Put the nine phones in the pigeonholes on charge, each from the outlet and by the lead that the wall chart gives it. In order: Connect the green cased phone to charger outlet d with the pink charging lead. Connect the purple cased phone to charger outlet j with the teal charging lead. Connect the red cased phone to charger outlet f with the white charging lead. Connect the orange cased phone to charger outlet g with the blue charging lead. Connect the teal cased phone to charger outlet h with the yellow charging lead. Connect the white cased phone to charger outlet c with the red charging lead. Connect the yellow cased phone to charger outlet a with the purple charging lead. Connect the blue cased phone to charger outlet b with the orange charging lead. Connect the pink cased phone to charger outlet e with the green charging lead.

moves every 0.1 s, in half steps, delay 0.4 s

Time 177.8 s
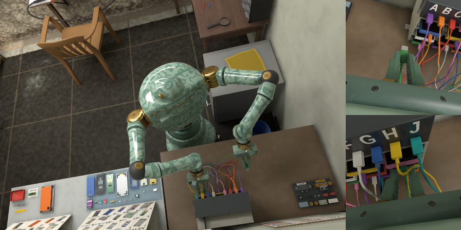C566 R472854277509576436401500486019e402782297 L533843305508577436401500487014e565783397

R421468558524500504540 L401494450500500500500
R421474560526500505540 L405498449
R424476557526502505529 L426510452
R431476553524502504500 L447524457
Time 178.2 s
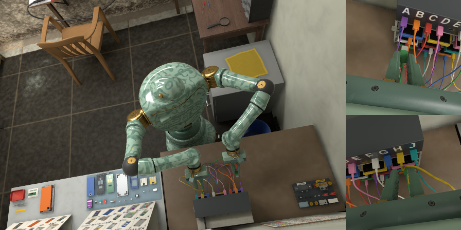C566 R468839281508580440401500486019e393774300 L515843295509577437401500487014e553780380

R445482543520500503500 L470530464
R463488530514500503500 L486530474
R480494514 L496520486
R494498504504500501500 L501506496
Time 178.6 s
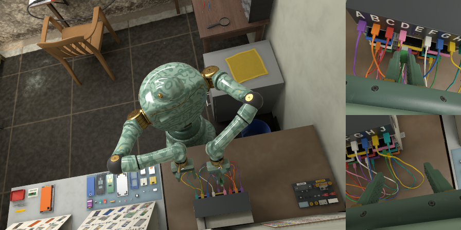C566 R451833293506589455401500487080e376772303 L497844283509577437401500486014e539782367

hold
R499500502
hold
hold
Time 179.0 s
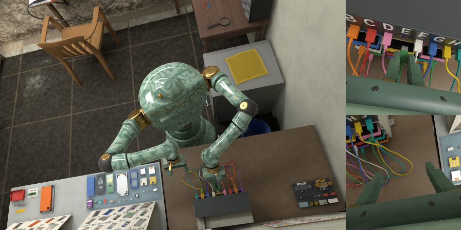C566 R444831298506593463401500486080e371773304 L494849278509577437401500487014e537786364

hold
L504496495
L508496490
L506496487
L504498487
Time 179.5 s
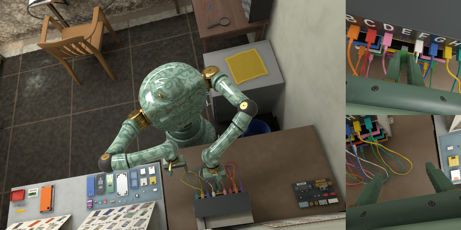C566 R444831298505593464401500486080e371773304 L494849279509577437401500487014e537786364

L502498488
L502498488
L501498484
L503500480
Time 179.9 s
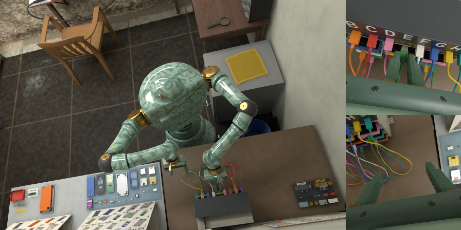C566 R444831298505593464401500486080e371773304 L496849276509577437401500487014e536786363

L504500476
L504500476
L503500480
hold
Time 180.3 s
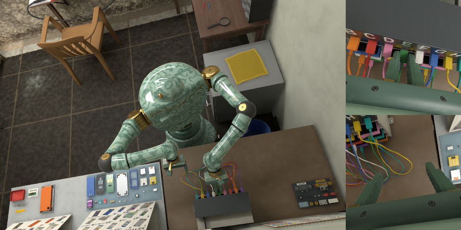C566 R444831298505593464401500486080e371773304 L496849273509577437401500487014e535787362

hold
L501500490
L501500496496500499510
L501498498496500499505
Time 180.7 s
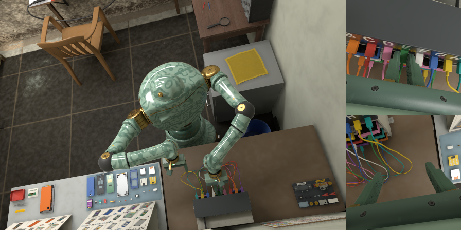C566 R444831299505593463401500486080e371773304 L496849272509578438401500487014e534788361

hold
hold
L499496504
L499484510
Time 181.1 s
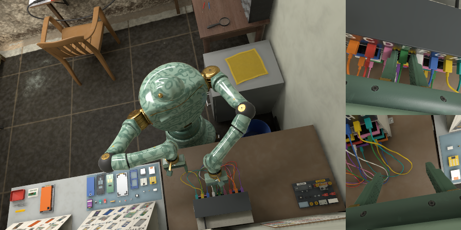C566 R444831298505593464401500486080e371773304 L496849272509577437401501487022e534787361

L500470519
L518458536504500501500
L538458551508500503500
L560466560512500502500
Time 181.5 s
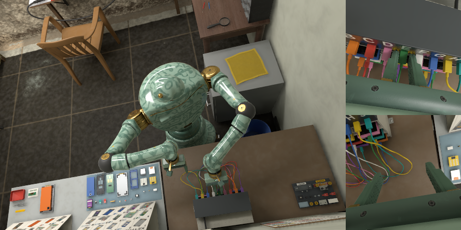C566 R444831298505593464401500486080e371773304 L496847273509577437401501487019e535786362

L576476564516500501540
L583480566518500502540
L583480568518498502540
L583480568518500502523
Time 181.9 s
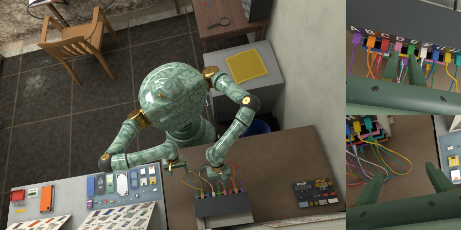C566 R444831298505593464401500486080e371773304 L503839282508580440401500487019e543780370

L583482568520500503500
L579482565518500502500
L572482560516500501500
L557488549515500501500
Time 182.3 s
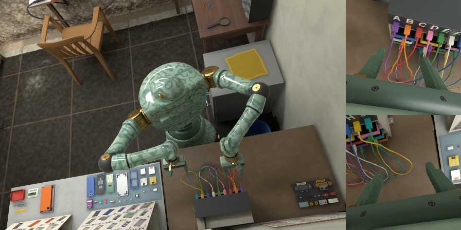C566 R444831298505593464401500486080e371773304 L521835297507587451401500487081e555777385

L540492532510498501500
L520496515
L506498506
hold
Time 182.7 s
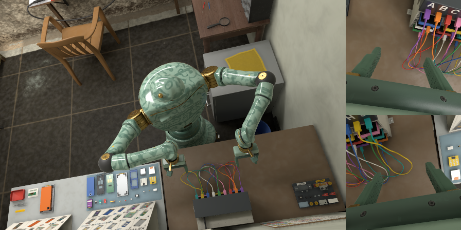C566 R444831298505593464401500486080e371773304 L536832309505592461401500487081e561776397

hold
hold
L500498500
hold
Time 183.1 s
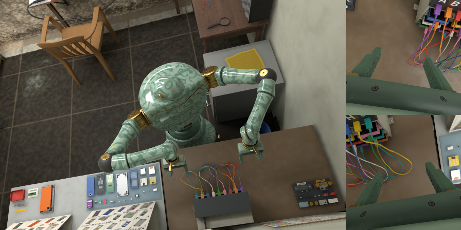C566 R444831298505593464401500486080e371773304 L539831311505593463401500486081e562776399

hold
hold
hold
hold
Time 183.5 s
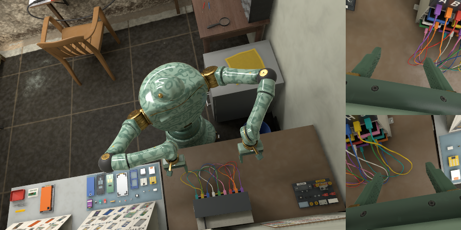C566 R444831298505593464401500486080e371773304 L539831311505593463401500486081e562776398

hold
hold
hold
hold
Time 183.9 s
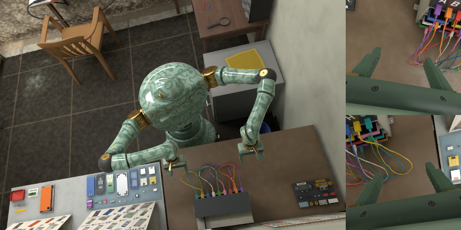C566 R444831298505593464401500486080e371773304 L539831311505593463401500486081e562776398

done
